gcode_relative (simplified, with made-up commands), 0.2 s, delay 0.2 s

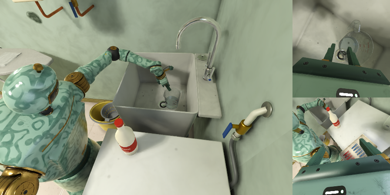R 357 -387 1170, 31 66 -69, 83 -54 -15, 110. L 649 491 685, 42 4 -91, 22 -97 6, 38. Camera 634 -264 1447, -14 64 -75, 99 10 -10

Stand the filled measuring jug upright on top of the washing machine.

T2 G91 G1 X6.6 Y1.3 Z-14.9
